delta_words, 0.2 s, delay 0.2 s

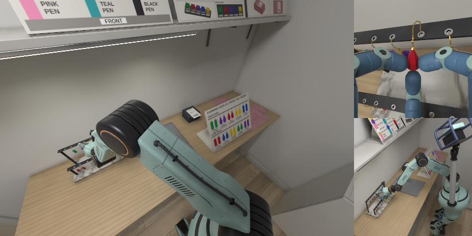R -497 585 379, -73 46 51, 64 73 26, 12, tips 0 -15 132, 13 8 132, -11 6 131. Base. Camera 739, 0 70 72, 100 0 0

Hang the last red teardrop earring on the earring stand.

R left 4 down 5 away 3 close 3t500501499i499497499m499500500 B500500500
